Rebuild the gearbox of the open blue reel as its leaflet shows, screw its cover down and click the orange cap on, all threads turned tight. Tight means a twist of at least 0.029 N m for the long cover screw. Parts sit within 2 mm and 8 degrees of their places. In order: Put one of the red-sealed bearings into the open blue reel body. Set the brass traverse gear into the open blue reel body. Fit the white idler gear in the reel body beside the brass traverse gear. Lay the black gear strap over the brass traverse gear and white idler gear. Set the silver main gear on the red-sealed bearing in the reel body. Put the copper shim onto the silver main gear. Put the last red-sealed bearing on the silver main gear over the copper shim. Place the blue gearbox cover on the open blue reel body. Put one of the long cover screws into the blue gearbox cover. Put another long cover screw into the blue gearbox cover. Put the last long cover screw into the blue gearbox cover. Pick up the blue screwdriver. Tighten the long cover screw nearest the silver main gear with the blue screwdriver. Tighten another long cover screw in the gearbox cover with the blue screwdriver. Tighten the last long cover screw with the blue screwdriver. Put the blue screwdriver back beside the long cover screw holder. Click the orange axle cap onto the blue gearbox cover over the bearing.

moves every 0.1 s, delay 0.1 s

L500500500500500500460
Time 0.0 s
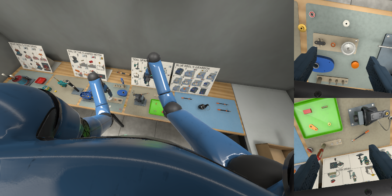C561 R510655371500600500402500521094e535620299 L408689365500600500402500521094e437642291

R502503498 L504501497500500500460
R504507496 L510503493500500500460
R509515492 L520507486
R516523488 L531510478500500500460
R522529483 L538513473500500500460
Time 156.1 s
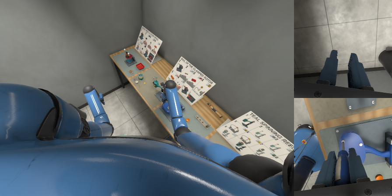C561 R540690349500600500583500556024e551642271 L398701347500600500405500469023e439646278

R500498500500453500500
R500499500500444500500
R500499499500442500500
R501500499500442500500
R501500500500442500500
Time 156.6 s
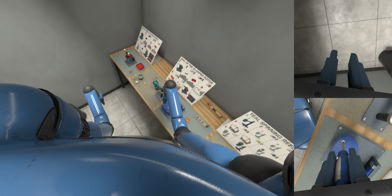C561 R539690349500600500516500599024e551642271 L398701347500600500405500469023e439646278

R500500500500442500500
R500499500500441500500
R500499500500441500500
R500500500500442500500
R500500500500442499500
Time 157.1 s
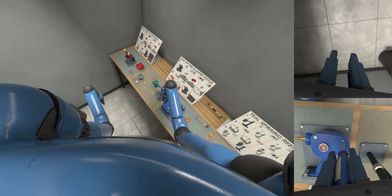C561 R540690349500600500425500566024e551642271 L398701347500600500405500469023e439646278

R500499500500441499500
R500499500500441500500
R500500500500442500500
R500500500500442500500
R500500500500442499500
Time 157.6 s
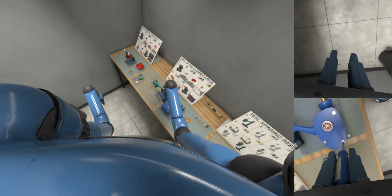C561 R540690349500600500413500451024e551642271 L398701347500600500405500469023e439646278

R500499500500442499500
R500499500500442500500
R500500500500441500500
R500500500500441500500
R499500499500441500500
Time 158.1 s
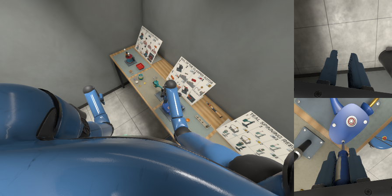C561 R540690349500600500506500400024e551642271 L398701347500600500405500469023e439646278

R500499499500442500500
R500499500500442500500
R500500500500446500500
R500502500500466500500
R500504500500492500500
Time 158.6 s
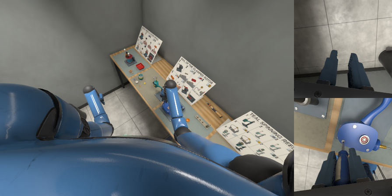C561 R539690349500600500592500460024e551642271 L398701347500600500405500469023e439646278

R500503500500523500500
R500502499500547500500
R500502500500557500500
R500502500500560500500
R500502500500560500500
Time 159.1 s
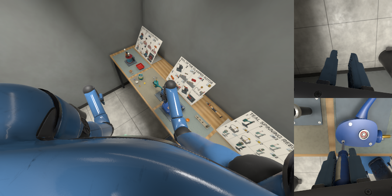C561 R539690350500600500563500422024e551642271 L398701347500600500405500469023e439646279

R501502499500560500500
R501502499500560500500
R501502499500559500500
R500502499500559500500
R500502499500560500500
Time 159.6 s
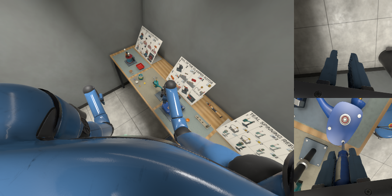C561 R540690350500600501457501410024e551642271 L398701347500600500405500469023e439646278

R500502500500560501500
R501502499500560501500
R500502499499560501500
R500502499499559500500
R500502499500559500500
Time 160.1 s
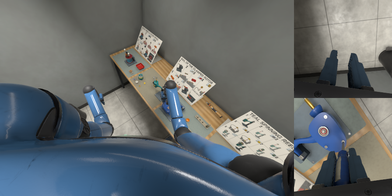C561 R540690350500600501400500500024e551642271 L398701347500600500405500469023e439646278

R500502499500560501500
R500502499500560501500
R500502499500560500500
R500502499500559500500
R500502499500559501500
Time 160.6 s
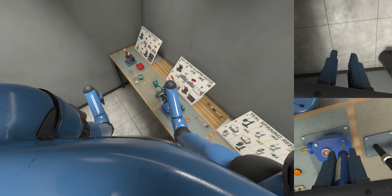C561 R540690350500600501457500590024e551642271 L398701347500600500405500469023e439646279

R500502500500560501500
R500502500500560501500
R500502500500559500500
R500502500500555500500
R500502500500535500500
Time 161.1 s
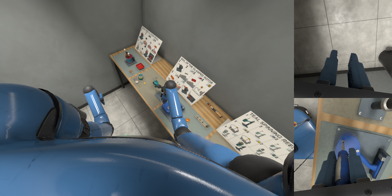C561 R540691350500600500553500585024e551642271 L398701347500600500405500469023e439646279

R500502500500513500500
hold
hold
R500500499
R500498499500497500500
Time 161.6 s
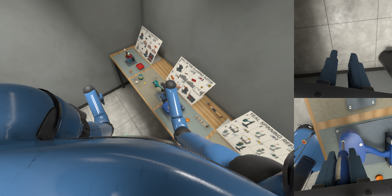C561 R540691350500600500583500556024e551642271 L398701347500600500405500469023e439646279

R500497500500476500500
R500498500500453500500
R500499500500444500500
R500499499500442500500
R501500500500441500500
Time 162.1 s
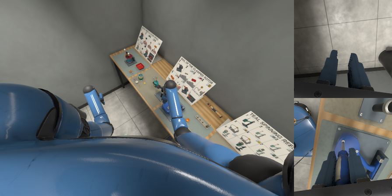C561 R539690349500600500538500593024e551642271 L398701347500600500405500469023e439646278

R501500500500441500500
R500500500500442500500
R500500500500442500500
R500499500500442499500
R500499500500442499500
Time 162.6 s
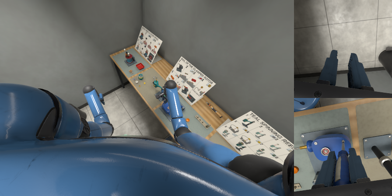C561 R540690349500600500433499574024e551642271 L398701347500600500405500469023e439646278

R500500500499441500500
R500500500499441500500
R500499500500442500500
R500499500500442500500
R500500500500441500500
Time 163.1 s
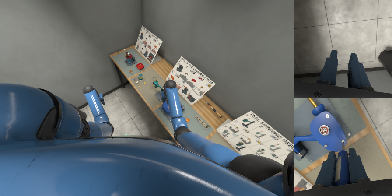C561 R540690349500600500404500472024e551642271 L398701347500600500405500469023e439646278

R500500500500441500500
R500499500500442500500
R500499500500442500500
R500500500501442500500
R499500500501442500500
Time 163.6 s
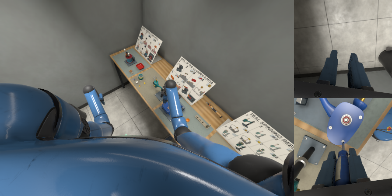C561 R540690350500600500484500401024e551642271 L398701347500600500405500469023e439646278

R499500499500441500500
R500499499500441500500
R500499500500441500500
R500500500500446500500
R500503500500467500500
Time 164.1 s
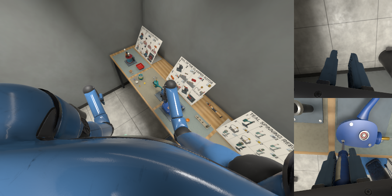C561 R539690349500600500575500434024e551642271 L398701347500600500405500469023e439646278

R500506499500493500500
R500504499500523500500
R500504499500547500500
R501504500500557500500
R501504500499559500500
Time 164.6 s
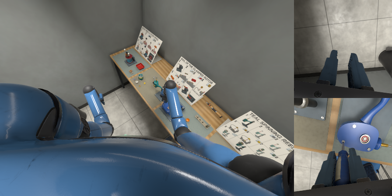C561 R539691350500600501578500438024e551642271 L398701347500600500405500469023e439646279

R501504500499560500500
R500504499500560500500
R500504499500560500500
R500504499500559501500
R501504499500559501500
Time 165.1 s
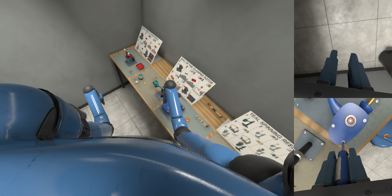C561 R540691350501600500478501402024e551642271 L398701347500600500405500469023e439646279

R500504499500560501500
R500504499499560500500
R500504499499560500500
R500504499500559501500
R500504499500560501500
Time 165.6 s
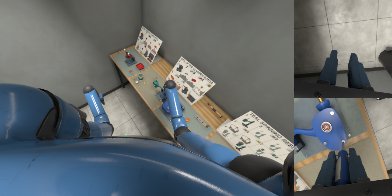C561 R540691350501600500403501477024e551642271 L398701347500600500405500469023e439646279

R500504499500560501500
R500504499500559501500
R500504499500560501500
R499504499500560501500
R499504499500560501500
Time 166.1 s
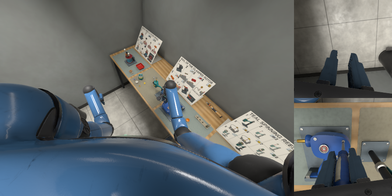C561 R540691350500600500437500578024e551642271 L398701347500600500405500469023e439646279

R500504500500559501500
R500504499500559500500
R500504499499560500500
R500504499499560501500
R500504499500556501500
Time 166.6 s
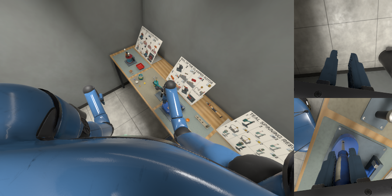C561 R539691350500600501543499590024e551642271 L398701347500600500405500469023e439646279

R500504499500535500500
hold
R501504499499503500500
hold
hold
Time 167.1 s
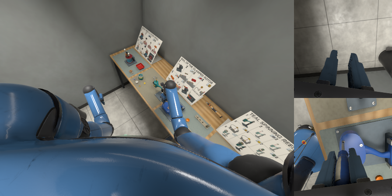C561 R539691350500600501582500557024e551642271 L398701347500600500405500469023e439646279

R500499500
R500495500500497500500
R501493501500476500500
R501495500500454500500
R502496500500445500500
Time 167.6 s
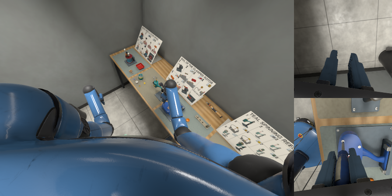C561 R539689349500600500573500569024e551642271 L398701347500600500405500469023e439646278

R503496500500443499500
R504496501500443499500
R504497501500443500500
R505499501500443500500
R506500501500443500500
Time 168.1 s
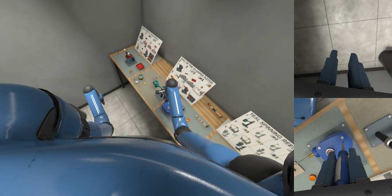C561 R541687350500600500463500593024e551642272 L398701347500600500405500469023e439646278

R506500501499443500500
R506499501500443500500
R507499502500443500500
R507500502500442499500
R506500501500442499500
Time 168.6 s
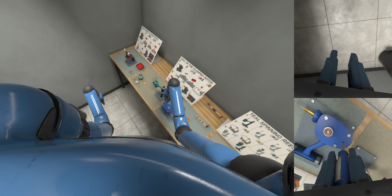C561 R545687351500600500400500510024e553642272 L398701347500600500405500469023e439646278

R506500501500443500500
R507500501500443500500
R506499501500443500500
R506499501500443500500
R505500501500443500500
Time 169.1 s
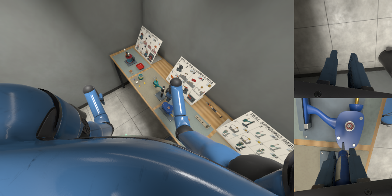C561 R548687352500600500437500422024e554641273 L398701347500600500405500469023e439646278

R505501501500442499500
R505502500500442499500
R504503500500443500500
R503503500500443500500
R502502500500443500500
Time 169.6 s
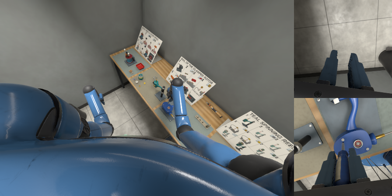C561 R551688352500600500541500409024e554641273 L398701347500600500405500469023e439646278

R501503500500447500500
R500504500500467500500
R500505500500492500500
R500503500500523500500
R500502499500547500500
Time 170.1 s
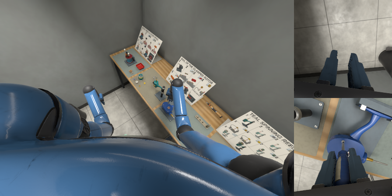C561 R551690353500600500588500453024e555641273 L398701347500600500405500469023e439646278

R500502499500557500500
R500502500500559501500
R500502500500560501500
R500502500500560500500
R500502500500559500500
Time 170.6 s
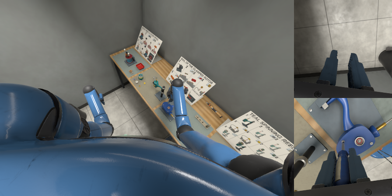C561 R552690353500600500501500400024e555641273 L398701347500600500405500469023e439646279

R500502500500559500500
R500502500500560500500
R500502500500559500500
R501502500500559501500
R501502500500560501500
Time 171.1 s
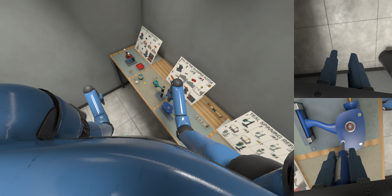C561 R552690353500600500410500456024e555641274 L398701347500600500405500469023e439646279

R500502499500560500500
R500502499500559500500
R500502499500559500500
R500502500500560500500
R500502499500560500500
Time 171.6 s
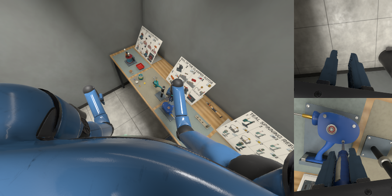C561 R552690353500600500421500562024e555641273 L398701347500600500405500469023e439646278

R500502499500559500500
R500502499500560500500
R500502499500560500500
R500502499500560500500
R500502499500559500500
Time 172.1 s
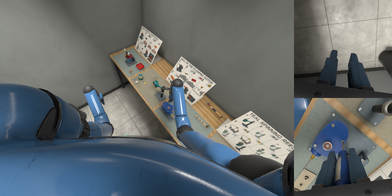C561 R552690352500600500522500598024e555641273 L398701347500600500405500469023e439646278

R500502500500559500500
R500502500500555500500
R500502500500535500500
R500502499500513500500
hold
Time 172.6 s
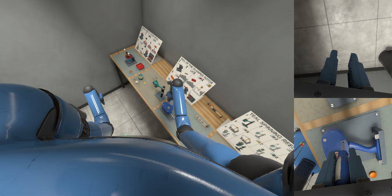C561 R552690353500600500587500549024e555641273 L398701347500600500405500469023e439646279

hold
R500499500
R500498500500496500500
R500497500500476500500
R500498499500454500500
R500499499500444500500
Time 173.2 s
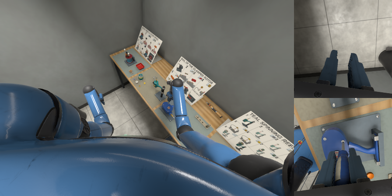C561 R551690352500600500580500561024e555641273 L398701347500600500405500469023e439646278

R500500500500442500500
R501500500500441500500
R501499500500441500500
R500499500500442500500
R500500500500442499500
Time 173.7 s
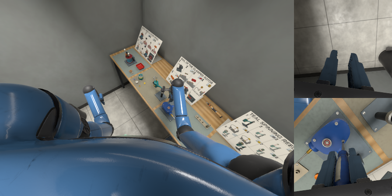C561 R552690352500600500481500598024e555641273 L398701347500600500405500469023e439646278

R500500500500442499500
R500500500499442500500
R500499500499442500500
R500499500500441500500
R500500500500441500500
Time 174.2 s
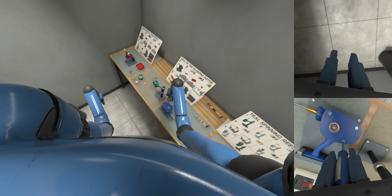C561 R552690352500600500404500527024e555641273 L398701347500600500405500469023e439646278

R500500500500442500500
R499499500500442500500
R499499500500441500500
R500500500500441500500
R500500500500442500500
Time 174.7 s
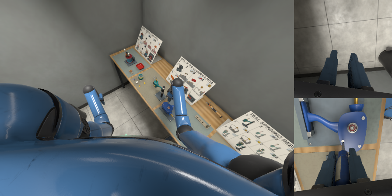C561 R551689352500600500435500424024e555641273 L398701347500600500405500469023e439646278

R500499500501442500500
R500499499501441500500
R500500499500442500500
R500500499500442499500
R500500500500442499500
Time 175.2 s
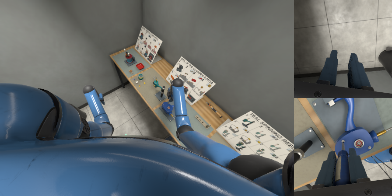C561 R551689352500600500529500404024e555641273 L398701347500600500405500469023e439646278

R500500500500445500500
R500502500500466500500
R500504499500493500500
R500503499500523500500
R500502499500547501500
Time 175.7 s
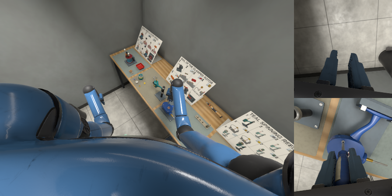C561 R551690352500600500591500458024e555641273 L398701347500600500405500469023e439646278

R500502500500557501500
R500502500499559500500
R500502500499560500500
R500502500500560500500
R500502500500559500500
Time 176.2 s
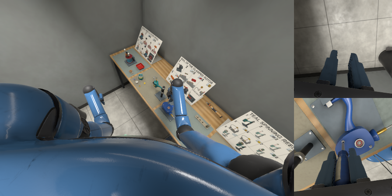C561 R552690353500600500512500401024e555641273 L398701347500600500405500469023e439646278

R500502500500559501500
R500502500501560501500
R500502500500560500500
R500502500500560500500
R500502500500559500500
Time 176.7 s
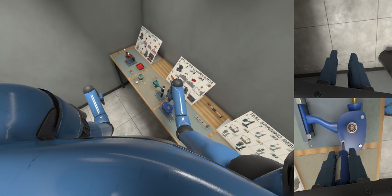C561 R552690353500600500416500446024e555641274 L398701347500600500405500469023e439646279

R500502500500559500500
R501502499500560500500
R501502499501560501500
R500502499501560500500
R500502500500560500500
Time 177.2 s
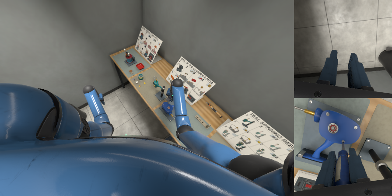C561 R552690352500600500415500552024e555641273 L398701347500600500405500469023e439646278

R500502500500559500500
R500502500500559500500
R500502500500560500500
R500502499500560501500
R500502499500560501500
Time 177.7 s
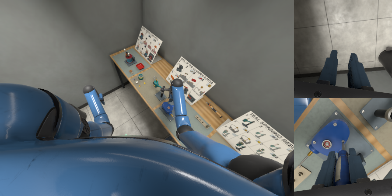C561 R552690353500600500510500599024e555641273 L398701347500600500405500469023e439646278

R500502499500559500500
R500502500500555500500
R500502500500535500500
R500502500500513500500
hold
